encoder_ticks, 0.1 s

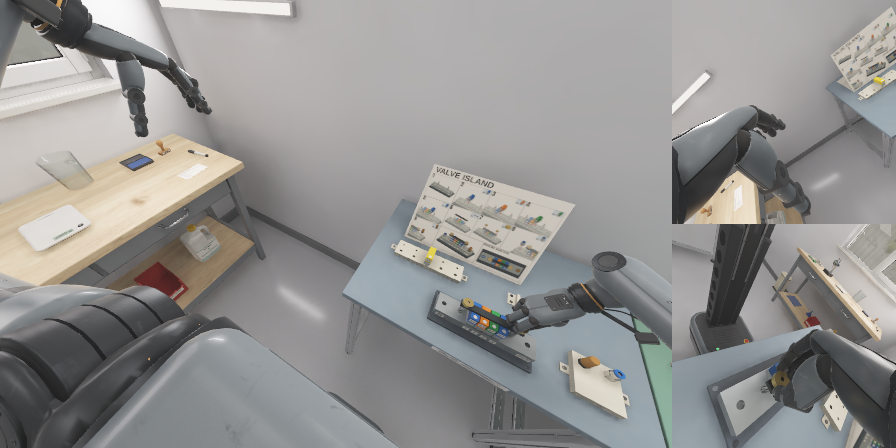R joints 48 55 -55 73 110 -85 -102, 539 -280 109, 0 -1 -100, -50 87 -1, 17, tips 15 31 123, 25 66 124, 6 62 123, -13 40 61. L joints -40 76 85 120 101 -98 11, 330 508 553, 0 0 -100, -100 0 0, 96, tips 17 13 122, 29 -106 123, 6 -107 125, -18 -107 121. Torso joints 815. Base. Camera 119 40 719, 58 35 -73, 51 -86 0
2592,2675,1420,2873,3298,1085,888,17,15,31,123,25,66,124,6,62,123,-13,40,61,1597,2909,3015,3414,3197,935,2174,96,17,13,122,29,-106,123,6,-107,125,-18,-107,121,815,0,0,2048

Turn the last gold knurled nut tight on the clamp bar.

2501,2783,1452,3023,3313,1321,1168,2,18,45,119,25,58,122,6,58,122,-13,40,59,1596,2907,3013,3415,3196,936,2173,96,17,13,122,29,-106,123,6,-107,125,-18,-107,121,816,0,0,2048
